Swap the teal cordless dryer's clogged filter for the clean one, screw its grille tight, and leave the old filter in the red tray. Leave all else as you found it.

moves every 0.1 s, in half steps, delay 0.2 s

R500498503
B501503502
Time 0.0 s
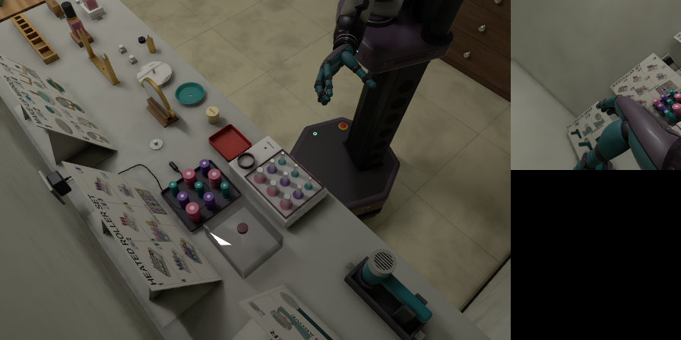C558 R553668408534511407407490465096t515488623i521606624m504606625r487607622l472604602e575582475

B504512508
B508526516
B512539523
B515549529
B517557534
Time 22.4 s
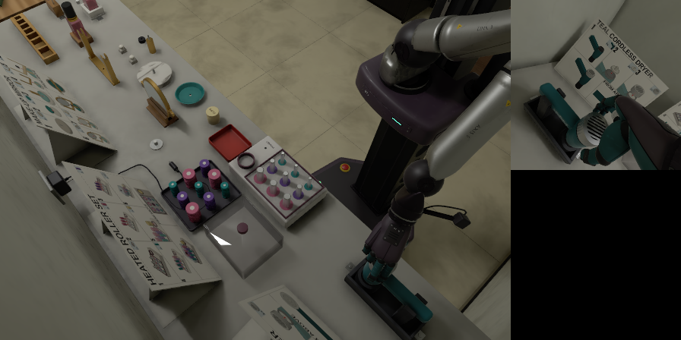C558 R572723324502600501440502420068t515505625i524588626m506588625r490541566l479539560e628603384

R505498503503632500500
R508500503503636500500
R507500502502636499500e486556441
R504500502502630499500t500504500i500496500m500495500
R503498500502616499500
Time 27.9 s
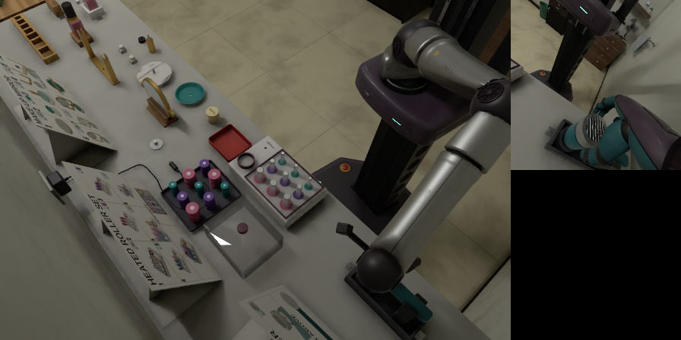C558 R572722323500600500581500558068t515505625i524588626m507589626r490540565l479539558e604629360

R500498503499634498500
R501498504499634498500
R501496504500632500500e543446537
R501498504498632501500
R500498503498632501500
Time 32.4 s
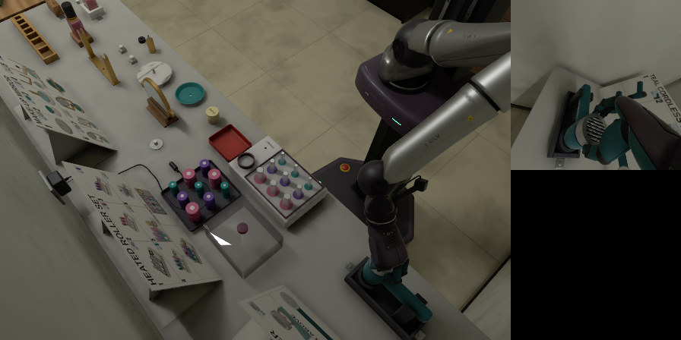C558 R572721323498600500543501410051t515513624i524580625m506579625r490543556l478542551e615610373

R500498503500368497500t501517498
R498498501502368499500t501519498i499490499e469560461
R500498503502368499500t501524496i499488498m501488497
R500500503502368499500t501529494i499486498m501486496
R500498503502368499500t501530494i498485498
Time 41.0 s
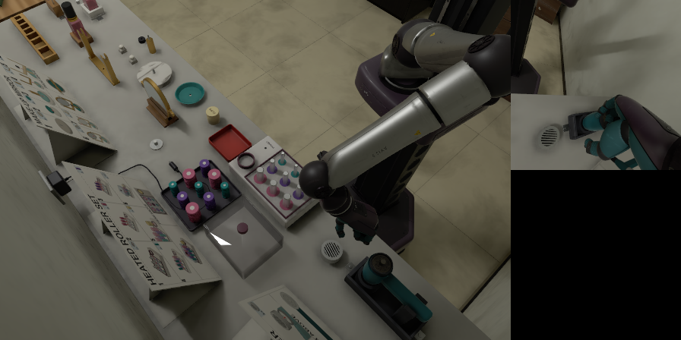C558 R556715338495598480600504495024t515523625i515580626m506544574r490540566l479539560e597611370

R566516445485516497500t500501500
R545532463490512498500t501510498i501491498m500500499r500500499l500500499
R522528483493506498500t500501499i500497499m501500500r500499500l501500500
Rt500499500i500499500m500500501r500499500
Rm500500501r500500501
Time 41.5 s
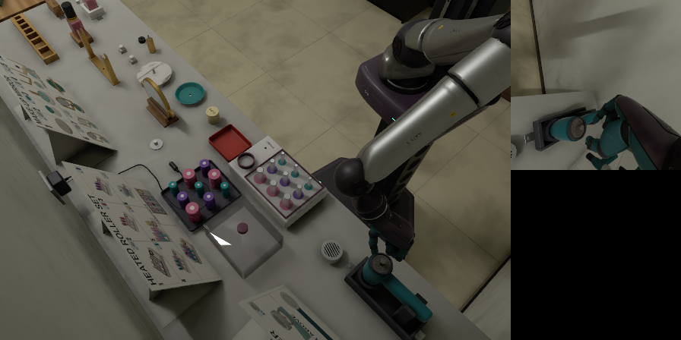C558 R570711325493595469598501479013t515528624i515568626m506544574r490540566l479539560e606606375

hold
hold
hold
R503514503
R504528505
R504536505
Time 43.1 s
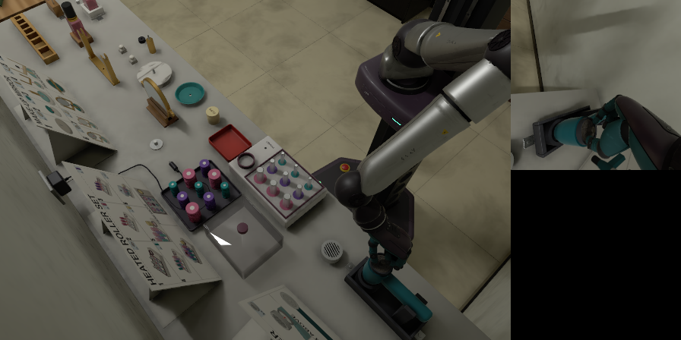C558 R572722324493594467598500478012t515528624i515566626m506543575r490540567l479539560e605611370

Rt500504500i500495500
Rt500504500i500494500
Rt500501500
Rt501505498i501494498m500500499r500500499l500500499
Rt501509497i502491496m500500497r500500497l500500498
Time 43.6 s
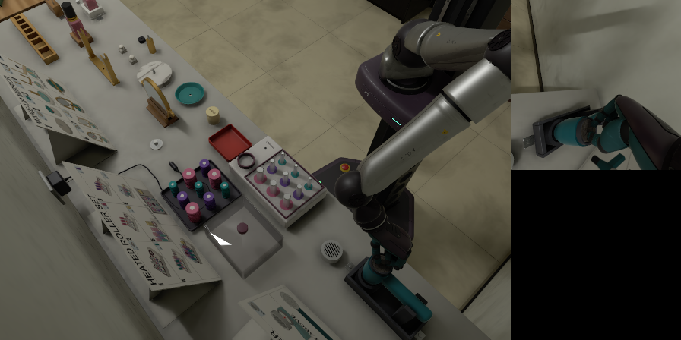C558 R572722324493594467598500478002t515535625i516559626m506543575r490540567l479539560e605611370

Rt501513496i502489496l500500497
Rt501512496m500500497r500500497
Rm500500497r500500497l501500497
Ri502489496m500500497r500500497
Rm500500497r500500497l501501498
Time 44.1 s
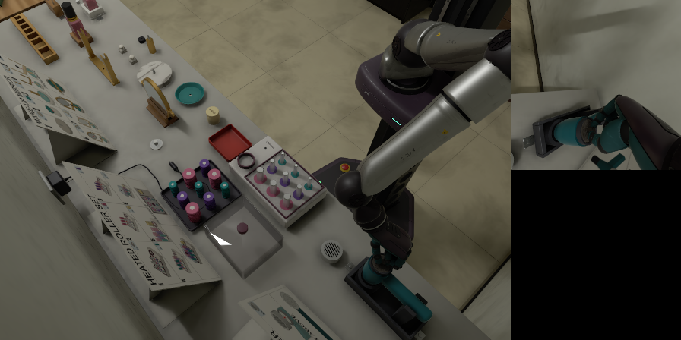C558 R572722324493594467598500478000t515536624i516557626m506544572r490540564l479539557e605611370

Rm500500497r500500497l500500498
hold
Rt502511497i501489496m500500497r500501497l500500498
R500492503
R500480503m500500497l500501498
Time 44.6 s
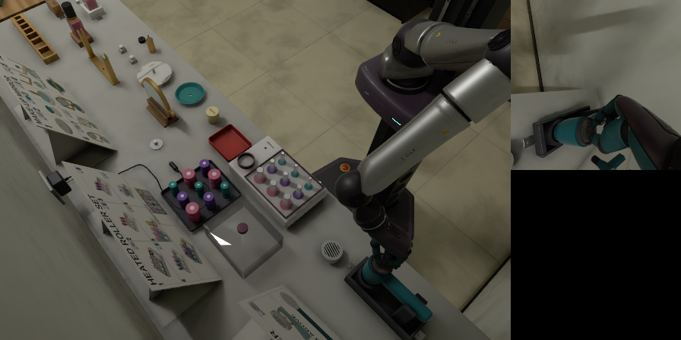C558 R572722324493594467598500478000t515536624i517557626m506544567r491540559l479539554e605611370

R497462508500502500500
R487446519502508499500t502512496m500501498r499501499l500501499
R469440540503514497500e498462531
R446444566503522495500e485462532
R427458590505530493500r500502499l500501500e473468526
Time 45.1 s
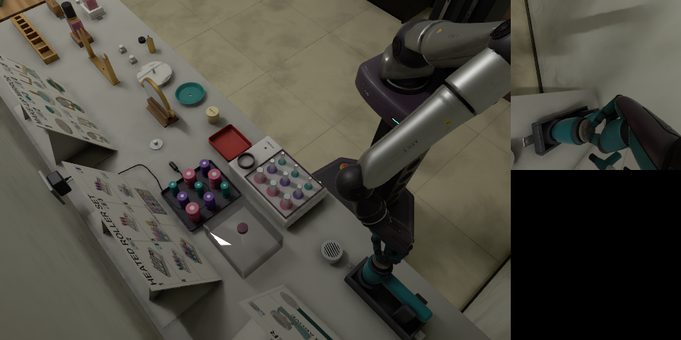C558 R571716325492594468597500476000t515535624i516557625m507545564r490541557l479541551e605608373

R416472602506538492500
R413484607509542492500
R413492604509544492500
R415498603508546493500
R418500601508548493500e452500502
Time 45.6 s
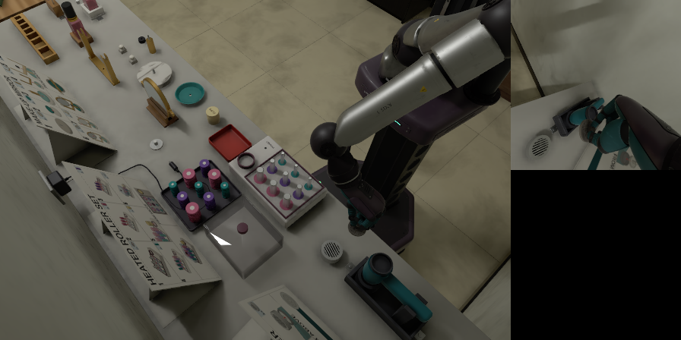C558 R555709344490596474589496454000t515536624i516557625m507545563r490543556l478542551e599601379

R421504598509550495500e453504498
R424506592509548495500e454508495
R427508590507548496500e451508498
R427510590507548499500e449510499
R430512587507550499500e449512499
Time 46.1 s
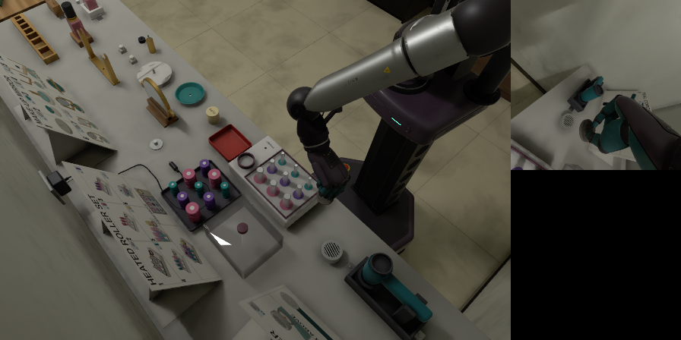C558 R539709364487598483568496427000t515536624i516557625m507545563r490543556l478542551e589601379

R429514586506550500500e448516498
R430516584506550500500
R430516584505548503500
R433518585505548503500
R433520585505548503500
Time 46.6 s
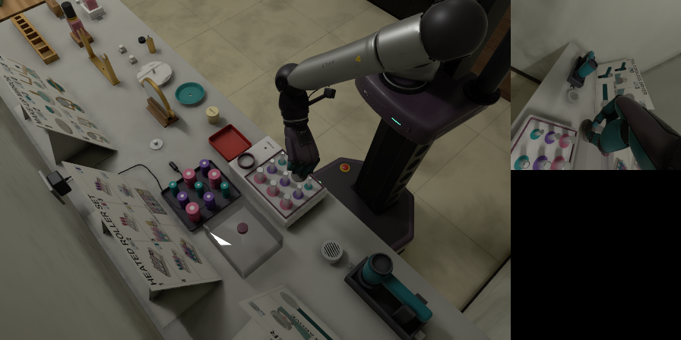C558 R524712382484598492538499408000t515536624i516557625m507545563r490543556l478542551e577603379

R432522583504550505500e440528501
R432524583504550505500e440532501
R432526583504550507500e439534506
R432530586504548507500e436536508
R429534589504548507500e431540509
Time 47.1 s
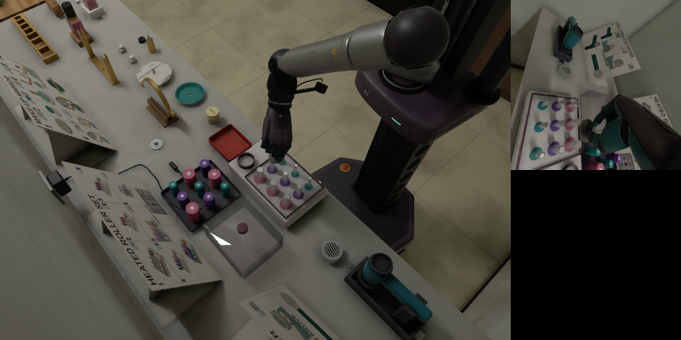C558 R509717399480598502504503400000t515536624i516557625m507545563r490543556l478542551e565608380

R427538590502548509500e427544513
R424544592504548510500e425550517
R422548594502548511500e422554523
R422558594502546511500e420564524
R426566591501544513500e420572527
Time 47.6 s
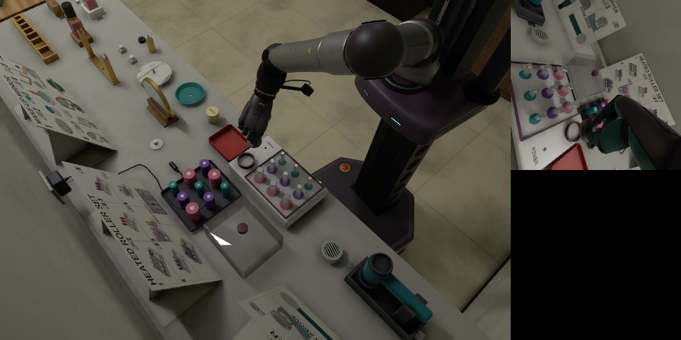C558 R494725417477597512469504405000t515536624i516557625m507545563r490543556l478542551e551616383

R433578585502540511500
R441588572502536511500
R458588555501528510500
R474578534499522508500
R489556518
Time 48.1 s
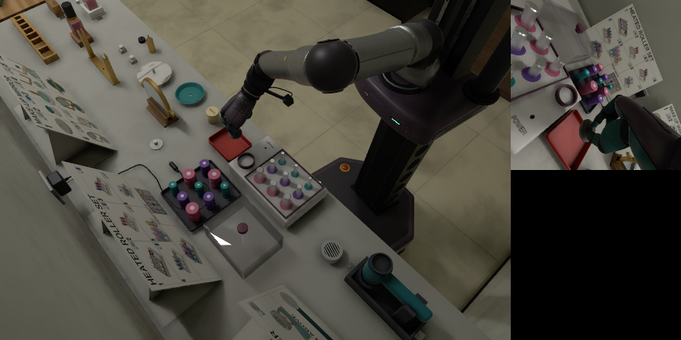C558 R480740435475595520443502418000t515536624i516557625m507545563r490543556l478542551e534631389

R495530507501506504500
hold
hold
hold
hold
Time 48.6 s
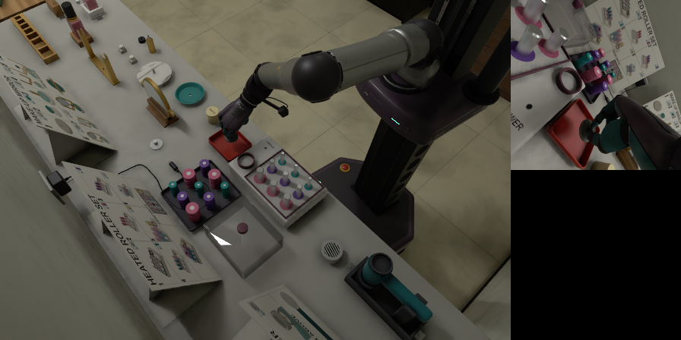C558 R477749439474594522437500423000t515536624i516557625m507545563r490543556l478542551e529640391

hold
R502500499
hold
hold
R503498500
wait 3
R501518502e496520495
R500536503
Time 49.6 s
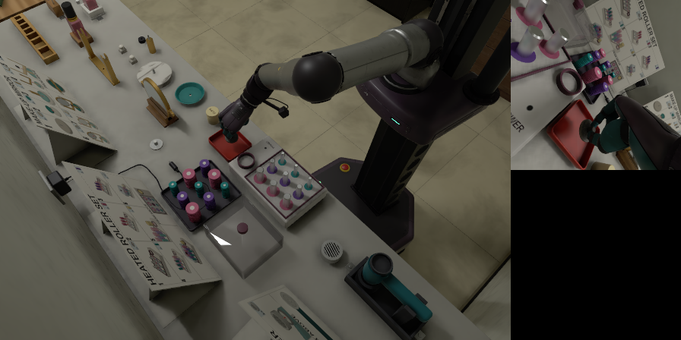C558 R477749438474594522437500423000t515536624i516557625m507545563r490543556l478542551e529640391

R501546502
R500544503
R501536502
R501528502t501508497i501492497
Rt500503499i500497499
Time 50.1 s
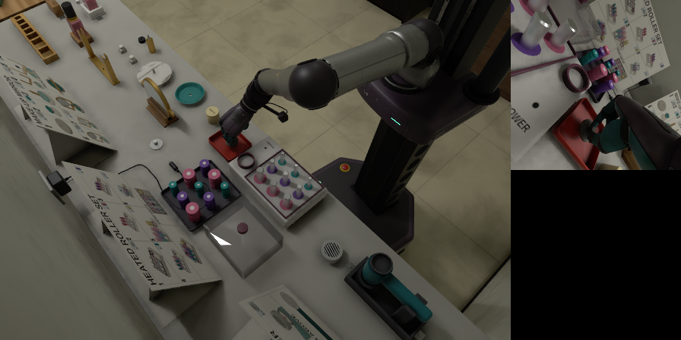C558 R477755438474594522437500423000t515536624i516557625m507545563r490543556l478542551e527646391

R501508502t500499500i500501500
Rt500497500i500503500
Rt500495500i499505500
Rt500491500i499509500m500498503r500498504l501498502
Rt500494500i499507500m500499504r500499503l501497503
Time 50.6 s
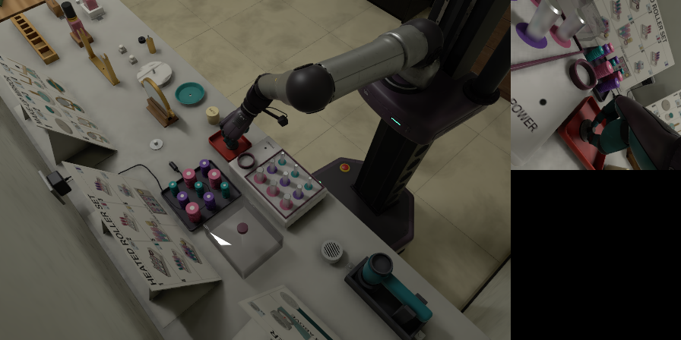C558 R477759438474594522437500423003t515534624i516559626m507545563r490543556l478542551e526649391

Ri500504500m500499508r500498507l501498506
Rr500500504l500499505
Rr500499503
Rm500500502r500500502l500500503
Rm500500502r500500502
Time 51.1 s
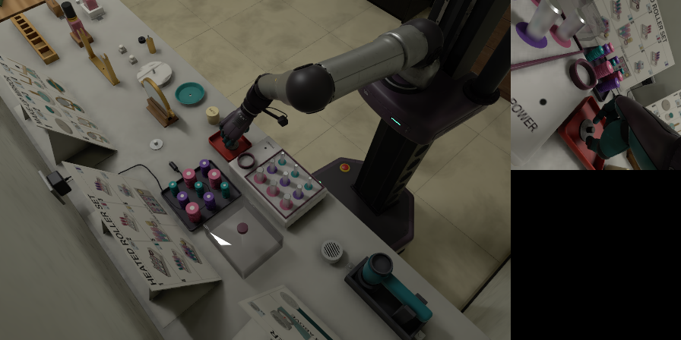C558 R477759438474594522437500423014t515527624i515567626m507543570r490541562l479539557e526649391

Rr500500502
Rm499500502r500500502
hold
Rr500499501
hold
R501486502
R501464502
R483442502e511460498
R452430502
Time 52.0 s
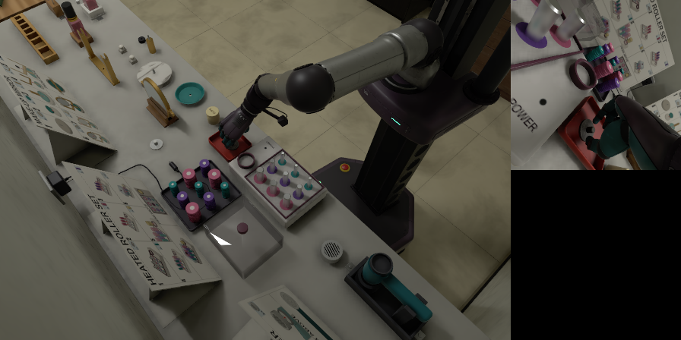C558 R477759438474594522437500423014t515526624i515567626m506543574r490540566l479539560e526648391

R418434503500502500500
R392446504
R379464507501502502500
R371474506e474516534
R369484505
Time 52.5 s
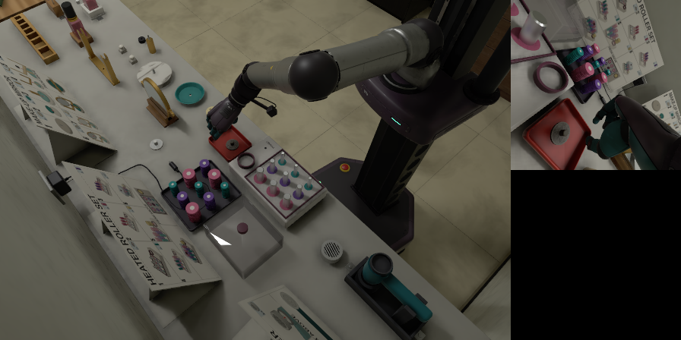C558 R466747439474594522436500423014t515526624i515567626m506543574r490540566l479539560e527640393

R369492505501500504500
R369498505501502504500
R369506505
R374516504501502504500
R381526506
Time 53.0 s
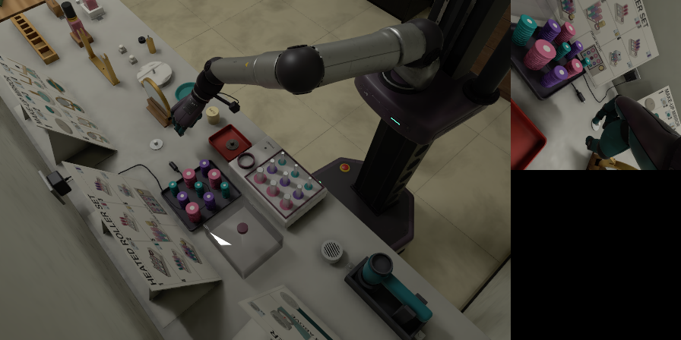C558 R439744440473593523436500423014t515526624i515567626m506543574r490540566l479539560e521645401

R402534503
R430540502
R460536500
R484524500
hold
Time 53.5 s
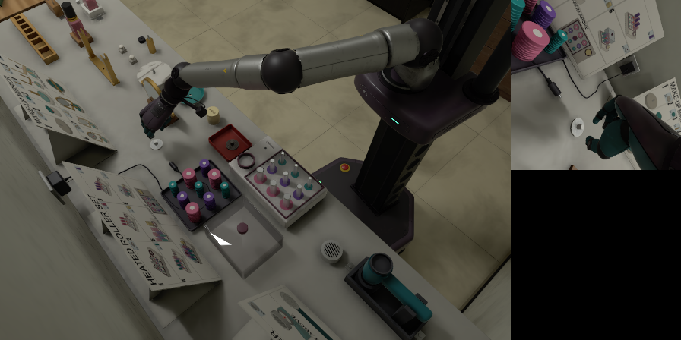C558 R416749441472593524435500424014t515526624i515567626m506543574r490540566l479539560e514659414

hold
hold
R489498509500508500500
R479498518500518500500
R470498529500532500500
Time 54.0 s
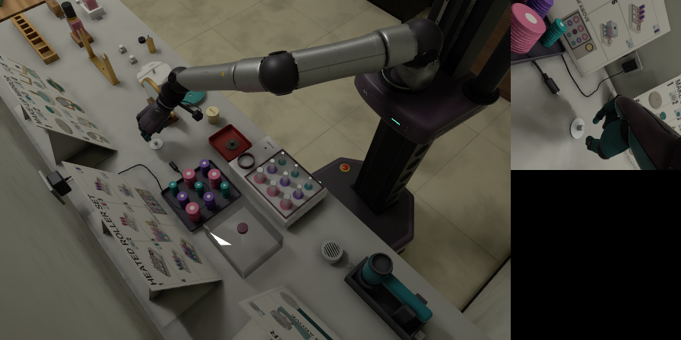C558 R413752441472593524435500424014t515526624i515567626m506543574r490540566l479539560e513662417

R465498533500540500500
R464498534500544500500
R464496534501542502500
R468498530503536503500
R473498526503528503500
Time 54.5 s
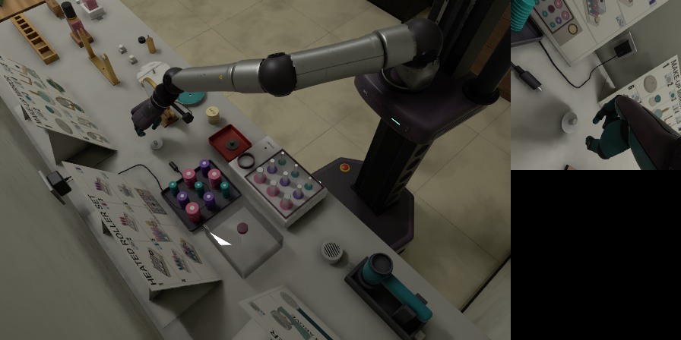C558 R408752446478593529421500439014t515526624i515567626m506543574r490540566l479539560e512666419

R482498516501518502500
hold
hold
R503498500
hold
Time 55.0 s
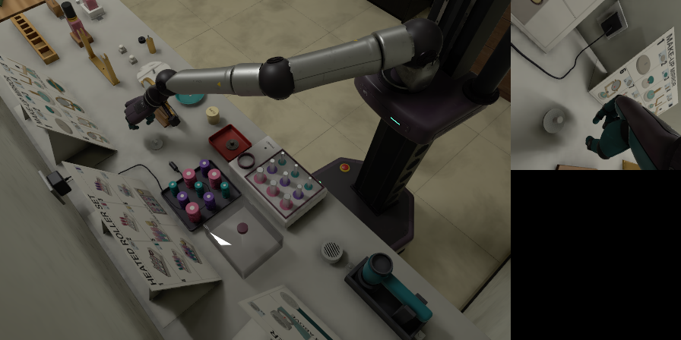C558 R402752451483593534411500455014t515526624i515567626m506543574r490540566l479539560e512672422

hold
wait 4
R517496486500498500500
R532496470500494500500
R550500448500490500500
R558506442500486500500
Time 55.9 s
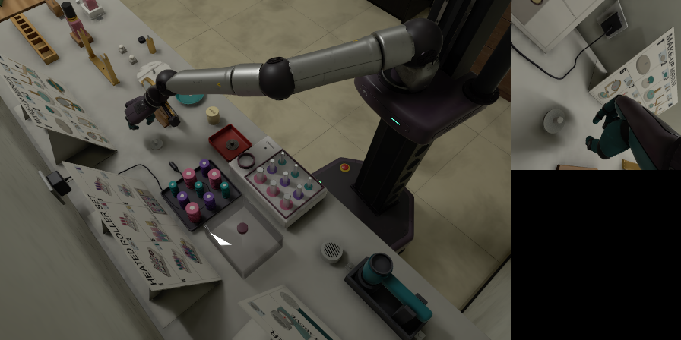C558 R403752451483593534411500455014t515526624i515567626m506543574r490540566l479539560e512672421

R553518448500486500500e520478443
R541526462500490500500
R524530479
R512528492
R504526499
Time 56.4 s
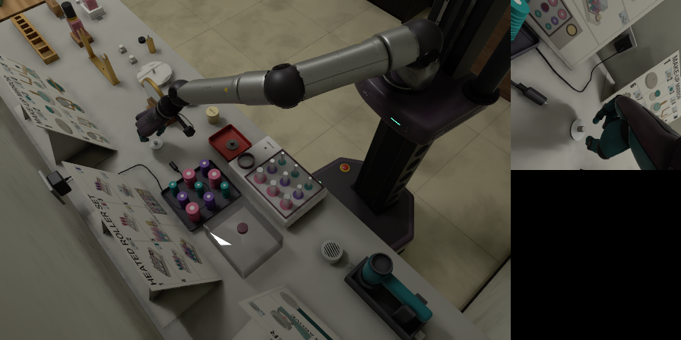C558 R412755440480593532415500447014t515526624i515567626m506543574r490540566l479539560e516665409

R503522500
R503516500
hold
hold
Rt500504500i500495500
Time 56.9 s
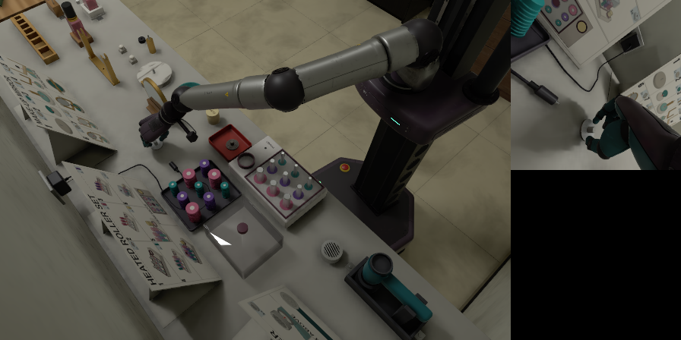C558 R413760440480593532415500447014t515526624i515567626m506543574r490540566l479539560e516668409

hold
Rt500504500i500494500
Rt500504500i500494500
Ri500494500
Rt500503500i501494500
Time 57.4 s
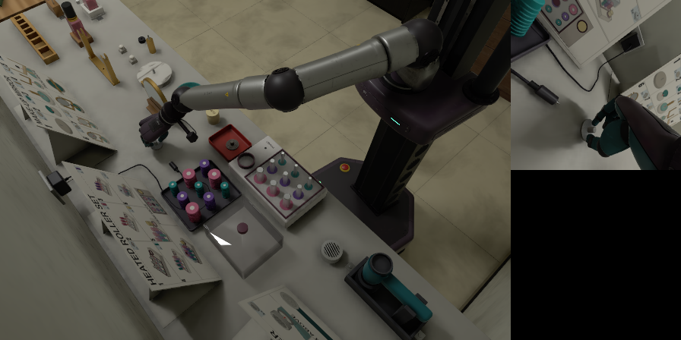C558 R413760440480593532415500447007t515530624i516562626m506543574r490540566l479539560e516668409

Rt500504500i501494500
Rt500499500i500497500
Rt501504499i501494498r500500499
Rt501509497i501491496m501500497r500500497l500500498
Rt501513496i502489495l501500497
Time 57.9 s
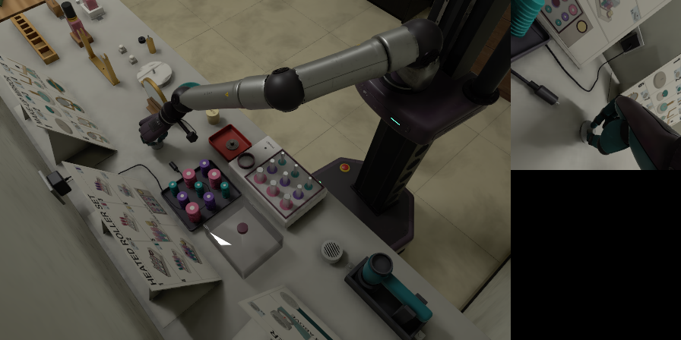C558 R413760440480593532415500447003t515532625i516556626m506543574r490540566l479539560e516668409

Rm500500497r500500497
Rm500500497r500500497l501501497
Rt502512497m500500497r500500497
Rm500500497r500500497l500500498
Rm500500497r500500497l500500498
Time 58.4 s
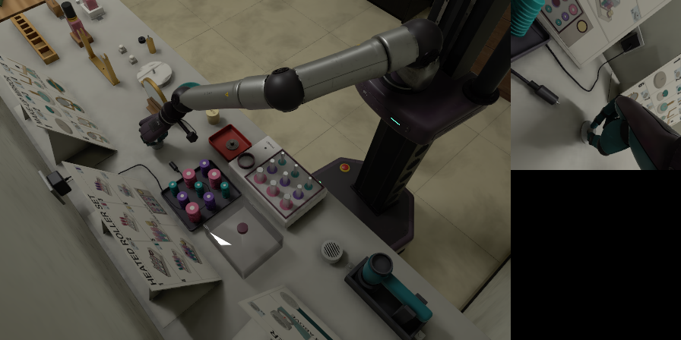C558 R413760440480593532415500447001t514533624i516555625m506543570r490540562l479540556e516668409

hold
R503488500500498500500m500500497r500501498l500501498
R503468500
R510442494500494497500m500500497r499501498l500501498
R525420483499488496500
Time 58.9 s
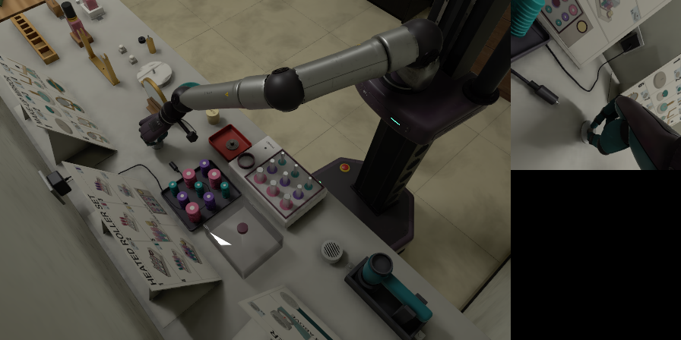C558 R413760440480593532415500447000t514534624i516555625m506544566r491540558l479540553e516668409

R549410468499480493500
R571410454498474491500t503512496m500501499r500502499l500501499
R588420440496470490500e543412439
R600430432497466487500e545420442
R604440428495462485500e548426448
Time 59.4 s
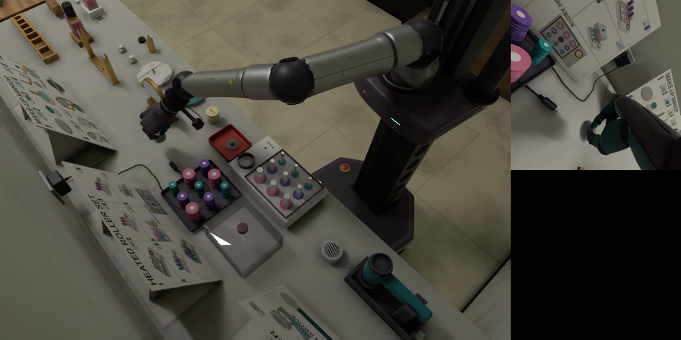C558 R421744434480594529422502438001t515534624i516555625m507544563r490542556l478541551e519655403

R607448428495460485500e549430455
R609454427495458485500e547434462
R609460427494456487500e546442465
R609462427494452487500
R607466428494452487500
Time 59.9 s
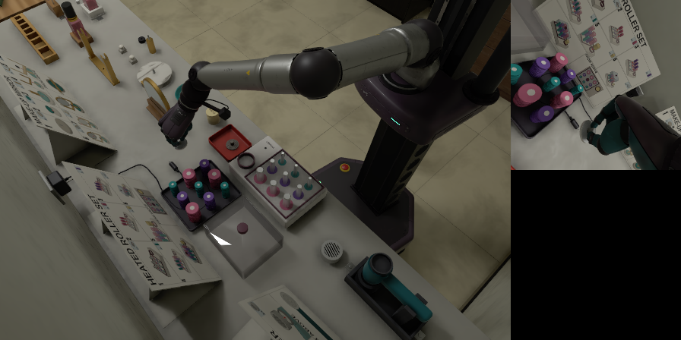C558 R442732419481596521442506419001t515534624i516555625m507545563r490542556l478542551e528639392

R604470431495452488500
R603472432494452490500
R598474433494452490500
R598476433493452492500
R597478435493450492500
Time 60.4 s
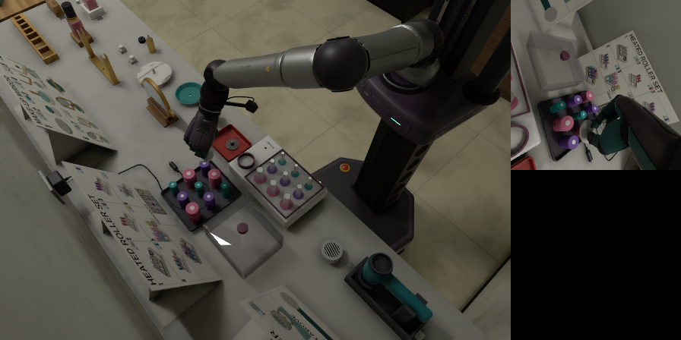C558 R463726403483598511473506404001t515534624i516555625m507545563r490542556l478542551e538628386

R597480435492450494500e542472482
R594480437492450494500e542474482
R595482439493452495500e544478480
R595482439493452498500
R594484437493452498500
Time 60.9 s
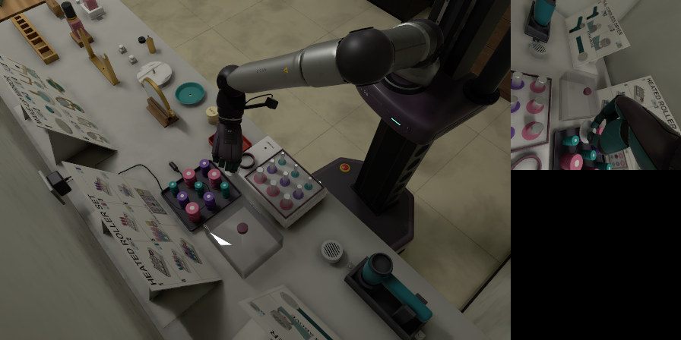C558 R483722389484599500507501400001t515534624i516555625m507545563r490542556l478542551e547620383

R594484437492452499500
R594484437492452499500
R595484436492452499500
R598486436493452501500
R598486433491452502500e559480483
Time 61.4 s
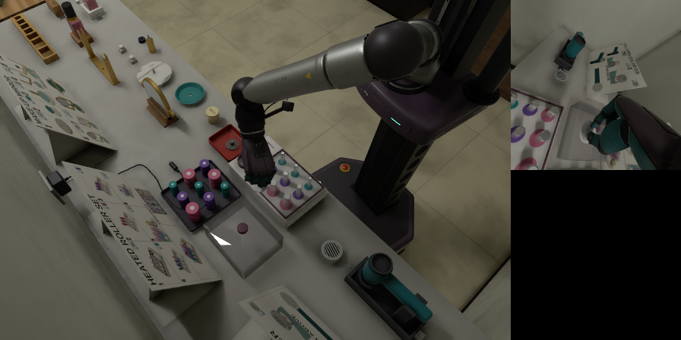C558 R502718375486599490540497409001t515534624i516555625m507545563r490542556l478542551e557614379

R600486435491452505500
R603486432491452505500
R604488431491452505500
R607488428491454508500
R609488427491454508500
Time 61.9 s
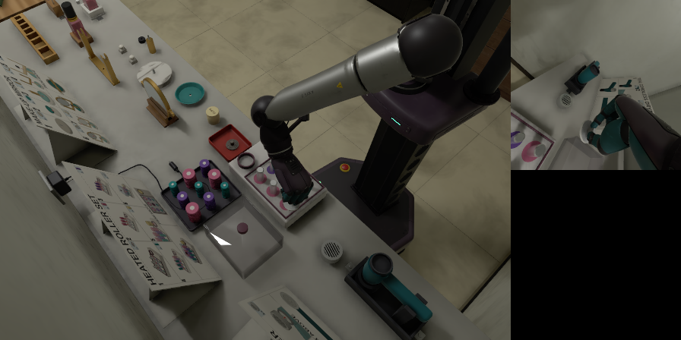C558 R522716360488597480569494428001t515534624i516555625m507545563r490542556l478542551e570609377

R612488424491456508500e574482497
R612490424491458508500e575486498
R612492424491460508500e574488500
R613492426491462508500e572488504
R610492426492466509500
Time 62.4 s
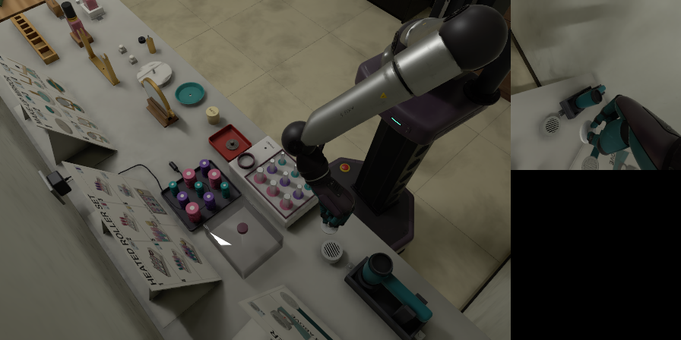C558 R545714343491595471589495454001t515534624i516555625m507545563r490542556l478542551e585605376

R609494427492468509500
R597498435494474508500
R579502447494480505500
R555502466495488504500
R530502482
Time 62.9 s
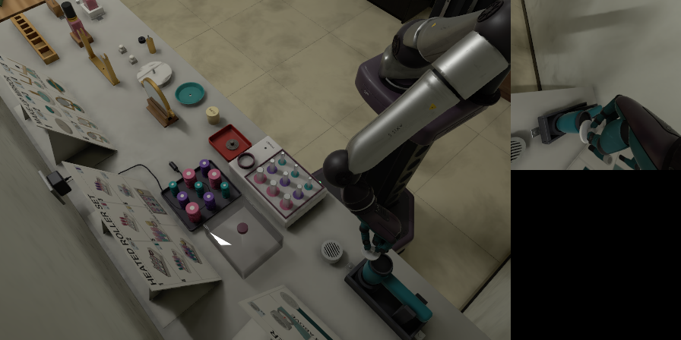C558 R567713328492593465597499476001t515534624i516555625m507545563r490542556l478542551e599603377

hold
hold
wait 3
R498498504
R497498505
hold
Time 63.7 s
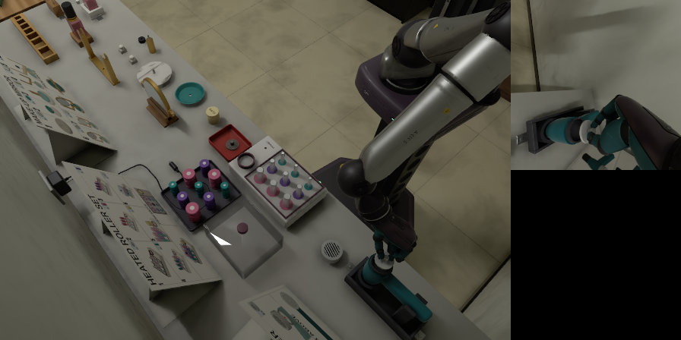C558 R572713324492593463598500479001t515534624i516555625m507545563r490542556l478542551e602603377

hold
hold
hold
R504514502
R507528502
R507536502
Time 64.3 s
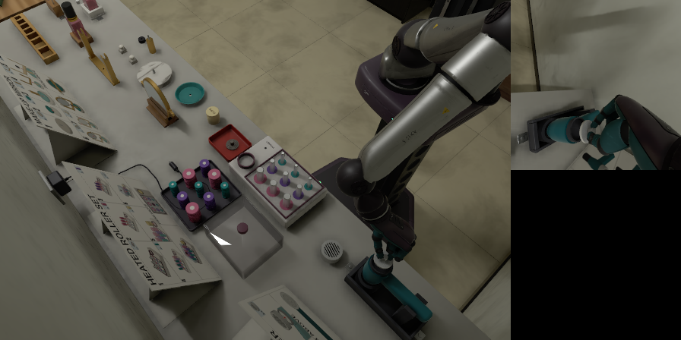C558 R571713324492593463598500479001t515534624i516555625m507545563r490542556l478542551e602603377

R504530502
R501522502
R501518502
R501516504
R501514504t502509498i501492498
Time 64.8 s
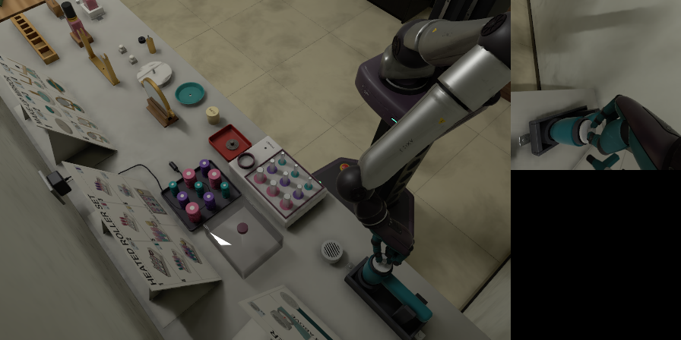C558 R572720324492593463598500479001t515534624i516555625m507545563r490542556l478542551e601606374

Rt500503499i500498499
Rt500499500i500501500
R500504500t499497500i499503500
Rt499495500i499505500
Rt499494500i499510500m500500502r500500503l500498504
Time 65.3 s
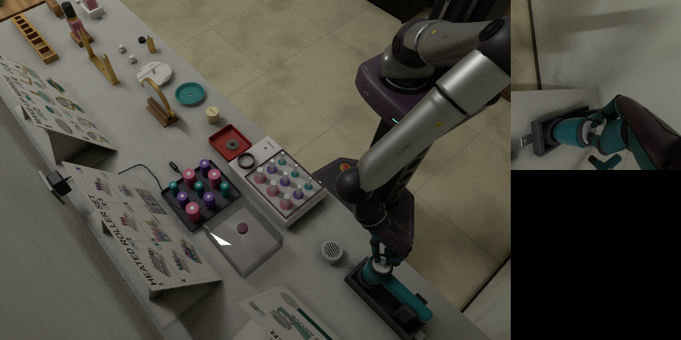C558 R572722324492592463598500479003t516532624i516556625m507545563r490542556l478542551e601607373

Ri499511500m500499507r500499504l500499503
Rt500495500i499511500m500499505r500498507l501498506
R500498503t500497500i499507501r500499504
R500486503t500501500i499500500m500499504r500500504l500500503
R501472504i500503500m500500503r500500502l500500502e511488509
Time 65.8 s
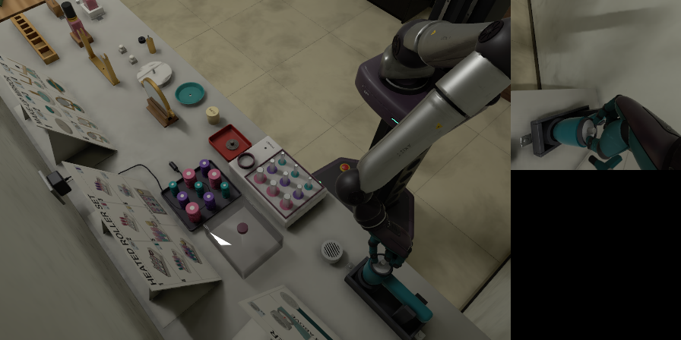C558 R572722324492593463598500479013t515527624i515566624m507544569r490541561l478540555e600608373

R501450504t500500501i500503500r500500502l500500502
R501436504t500495500i500506500m500500502r500500502l501499502
R501446502t500492500i500506501m500500502r500500502
Rt500493500r500499501
Rm499501502
